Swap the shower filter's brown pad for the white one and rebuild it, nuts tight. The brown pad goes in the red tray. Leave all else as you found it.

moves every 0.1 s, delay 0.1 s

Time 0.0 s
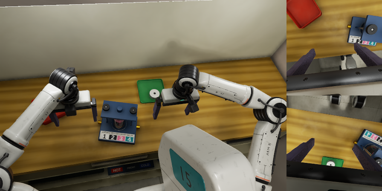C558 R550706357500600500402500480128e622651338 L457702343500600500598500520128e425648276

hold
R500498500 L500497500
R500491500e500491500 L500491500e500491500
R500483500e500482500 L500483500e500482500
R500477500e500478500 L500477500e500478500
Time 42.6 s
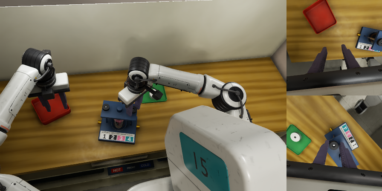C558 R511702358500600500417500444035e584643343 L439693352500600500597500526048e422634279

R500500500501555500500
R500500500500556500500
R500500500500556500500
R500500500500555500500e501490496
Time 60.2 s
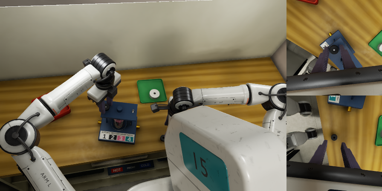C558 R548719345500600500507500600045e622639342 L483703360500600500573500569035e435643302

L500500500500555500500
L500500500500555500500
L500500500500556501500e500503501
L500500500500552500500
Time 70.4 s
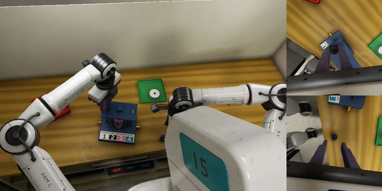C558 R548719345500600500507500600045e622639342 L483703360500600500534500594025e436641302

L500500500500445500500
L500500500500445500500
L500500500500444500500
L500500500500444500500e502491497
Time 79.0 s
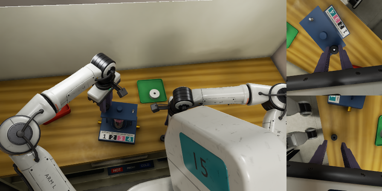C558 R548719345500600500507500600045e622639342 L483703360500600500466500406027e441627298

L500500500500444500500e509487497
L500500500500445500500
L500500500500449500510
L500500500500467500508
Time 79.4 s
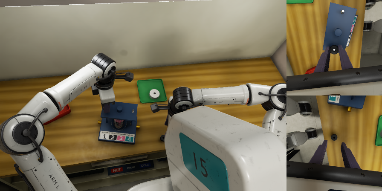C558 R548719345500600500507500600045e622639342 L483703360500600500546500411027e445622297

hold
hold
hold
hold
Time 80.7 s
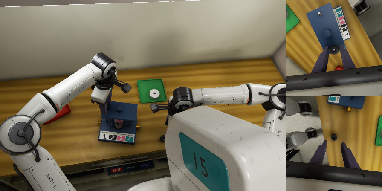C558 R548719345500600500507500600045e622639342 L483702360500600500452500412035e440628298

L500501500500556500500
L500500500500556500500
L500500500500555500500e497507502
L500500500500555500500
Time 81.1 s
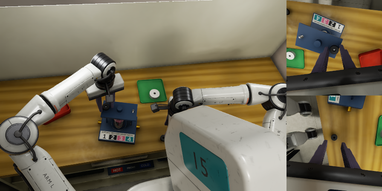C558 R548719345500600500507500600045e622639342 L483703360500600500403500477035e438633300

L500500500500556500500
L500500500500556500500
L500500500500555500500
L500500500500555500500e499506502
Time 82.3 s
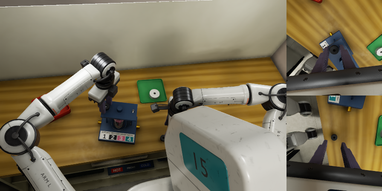C558 R548719345500600500507500600045e622639342 L483703360500600500565500576035e436643302

L500500500500555501500e500504502
L500500500500556500500
L500500500500556500500
L500501500500556500500
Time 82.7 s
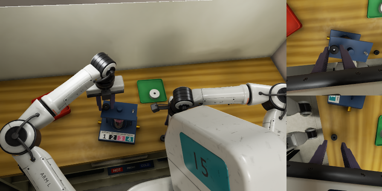C558 R548719345500600500507500600045e622639342 L483703360500600500600500503035e435646303

L500500500500552500500e500503501
L500500500500532500500
L500500500500511500500
hold
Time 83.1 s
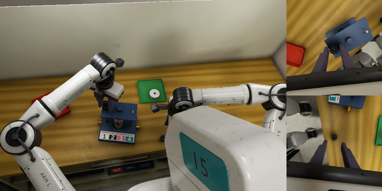C558 R548719345500600500507500600045e622639342 L483703360500600500589500455035e435647303

L500500500500500500465
hold
hold
hold
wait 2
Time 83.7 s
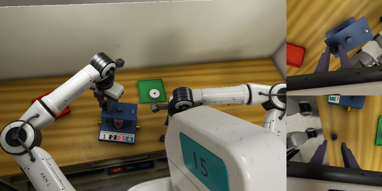C558 R548719345500600500507500600045e622639342 L483703360500600500589500454026e435647303

L500500500500496501500
L500500500500477501500
L500500500500456500500
L500500500500446500500
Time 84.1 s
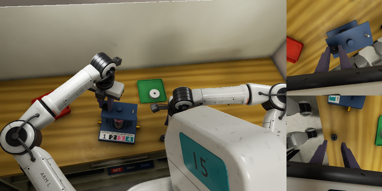C558 R548719345500600500507500600045e622639342 L483703360500600500599500487025e435646303

L500500500500444500500e501492498
L500500500500444500500
L500500500500445500500
L500500500500445500500
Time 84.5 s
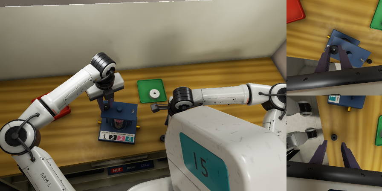C558 R548719345500600500507500600045e622639342 L483703360500600500576500565025e435643302

L500500500500444500500e502492498
L500500500500444500500
L500500500500444500500
L500500500500445500500
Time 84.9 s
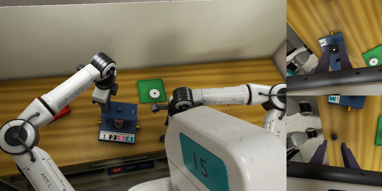C558 R548719345500600500507500600045e622639342 L483702360500600500503500600025e436640302

L500500500500445500500e502491498
L500500500500444500500
L500500500500444500500
L500500500500444500500
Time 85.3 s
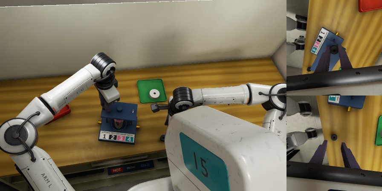C558 R548719345500600500507500600045e622639342 L483702360500600500428500569025e437637301

L500500500500444500500e504490498
L500500500500445500500
L500500500500445500500
L500500500500444500500
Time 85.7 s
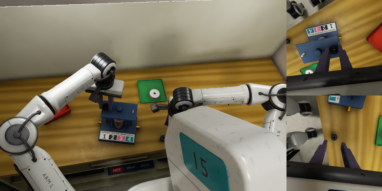C558 R548719345500600500507500600045e622639342 L483702360500600500400500493025e438633300

L500500500500444500500
L500500500500444500500e505488497
L500500500500444500500
L500500500500445500500
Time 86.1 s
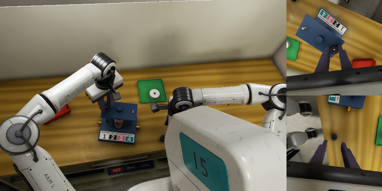C558 R548719345500600500507500600045e622639342 L483702360500600500439500421025e440629299

L500500500500445500500
L500500500500444500500
L500500500500444500500e509487497
L500500500500445500500
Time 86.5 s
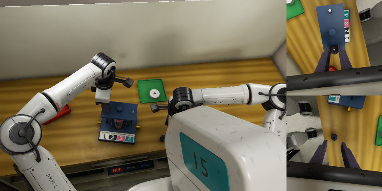C558 R548719345500600500507500600045e622639342 L483702360500600500518500402025e443624297

L500500500500448500510
L500500500500467500500
hold
hold
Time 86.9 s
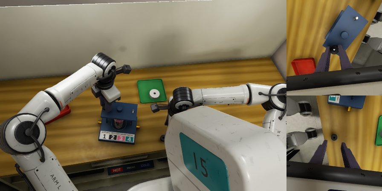C558 R548719345500600500507500600045e622639342 L483702360500600500563500422025e445621297

hold
hold
hold
hold
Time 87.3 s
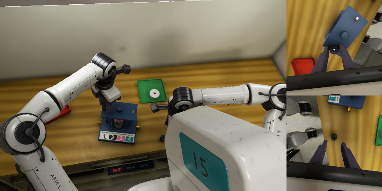C558 R548719345500600500507500600045e622639342 L483702360500600500563500422035e445622297

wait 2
L500500500500523500500
L500500500500546500500
L500500500500555500500
L500500500500555500500
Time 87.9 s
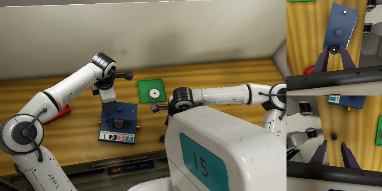C558 R548719345500600500507500600045e622639342 L483702360500600500513500401035e442625298

L500500500500555500500e495509503
L500500500500556500500
L500500500500556500500
L500500500500556500500
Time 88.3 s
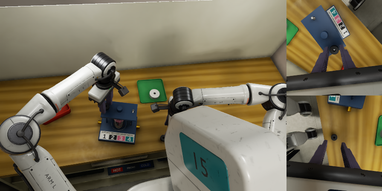C558 R548719345500600500507500600045e622639342 L483702360500600500435500424035e440630299

L500500501500555500500
L500500501500555500500e497507502
L500500500500556500500
L500500500500556500500
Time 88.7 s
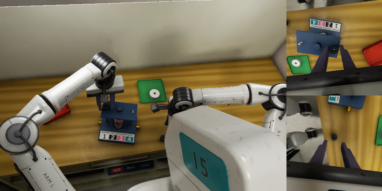C558 R548719345500600500507500600045e622639342 L483702360500600500400500497035e438634300

L500501500500555500500
L500500500500555500500
L500500500500556500500e498506501
L500500500500556500500
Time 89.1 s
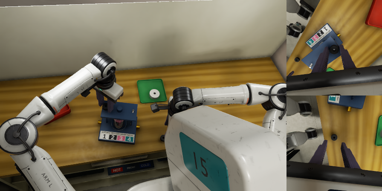C558 R548719345500600500507500600045e622639342 L483702360500600500431500573035e437637301

L500500500500556500500
L500500500500555500500
L500500499499555500500e499506502
L500500500500556500500
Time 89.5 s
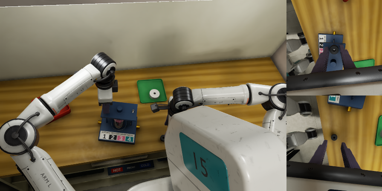C558 R548719345500600500507500600045e622639342 L483702360500600500507500600035e436641302

L500500500500556500500
L500501500500556500500e500505502
L500500500500555500500
L500500500500555500500
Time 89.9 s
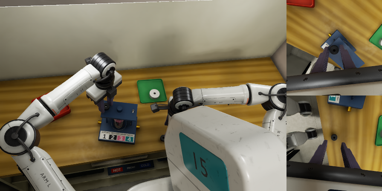C558 R548719345500600500507500600045e622639342 L483702360500600500579500561035e435643302

L500500500500556500500
L500500500500556500500
L500500500500555501500e500502501
L500500500500551501500
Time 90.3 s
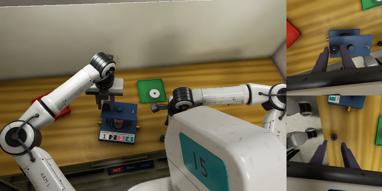C558 R548719345500600500507500600045e622639342 L483702360500600500598500482035e435646303

L500500500500533500500
L500500500500512500500
hold
L500500500500500500465
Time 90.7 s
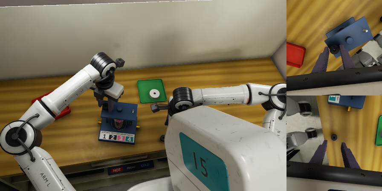C558 R548719345500600500507500600045e622639342 L483702360500600500589500454035e435647303

hold
hold
hold
L500500500500496500500
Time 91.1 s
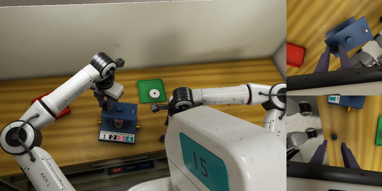C558 R548719345500600500507500600045e622639342 L483702360500600500589500454027e435647303

L500500500500476500500
L500500500500456500500
L500500500500447500500e501492498
L500500500500444500500
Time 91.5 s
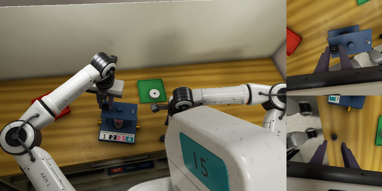C558 R548719345500600500507500600045e622639342 L483702360500600500600500507027e435645303

L500500500500444500500
L500500500500445500500
L500500500500444500500
L500500500500444500500e502492498
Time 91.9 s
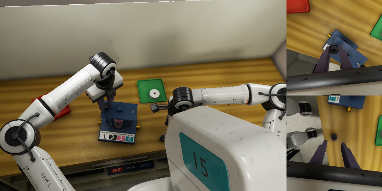C558 R548719345500600500507500600045e622639342 L483702360500600500561500579027e436643302

L500500500500445500500
L500500500500445500500
L500500500500444500500
L500500500500444500500e502491498
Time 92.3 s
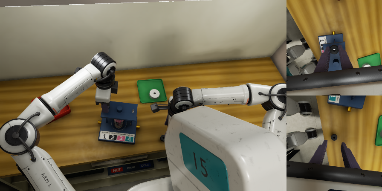C558 R548719345500600500507500600045e622639342 L483702360500600500482500598027e436640302

L500500500500444500500
L500500500501444500500
L500500500501445500500
L500500500500445500500
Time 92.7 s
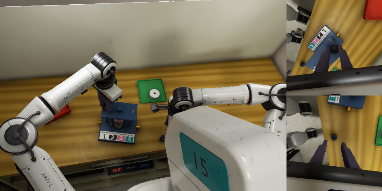C558 R548719345500600500507500600045e622639342 L483702360500600500415500553027e437637301

L500499500500444500500e504490498
L500499500500444500500
L500500500500445500500
L500500500500445500500e505490498
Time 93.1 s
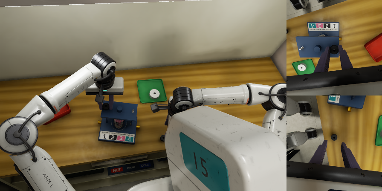C558 R548719345500600500507500600045e622639342 L483702360500600500404500472027e438633300

L500500500500444500500
L500500500500444500500
L500500500500444500500
L500500500500445500500e506488497
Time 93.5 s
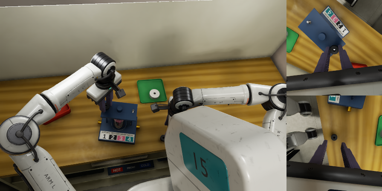C558 R548719345500600500507500600045e622639342 L483702360500600500457500410027e440629299

L500499500500445500500
L500499500500444500500
L500500500500444500500
L500499500500448500500
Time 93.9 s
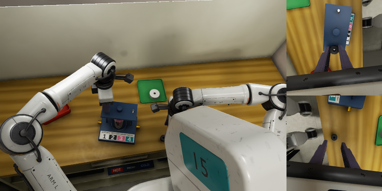C558 R548719345500600500507500600045e622639342 L483702360500600500538500408027e443624297

L500497500500468500500
L500496500500489500500
L500497500
hold
